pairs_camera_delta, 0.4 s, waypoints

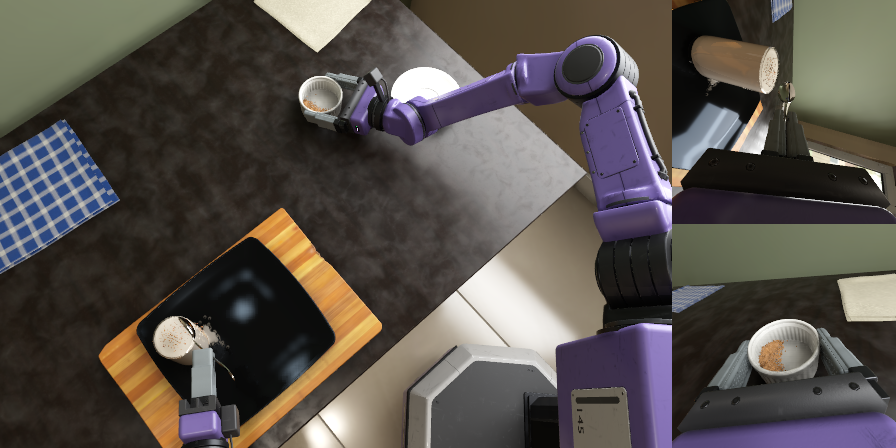R -29 -261 1103, -86 -31 41, 44 -85 29, 88. L -195 200 785, -16 -79 60, 0 -60 -80, 6. Camera 998, 0 -32 -95

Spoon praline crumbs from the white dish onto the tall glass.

R: position x=+0 y=+0 z=+1 rotation rx=+0.1 ry=+0.1 rz=-0.5 grip=-10 | L: position x=+81 y=-32 z=+21 rotation rx=-7.5 ry=-18.9 rz=+19.4 grip=-6
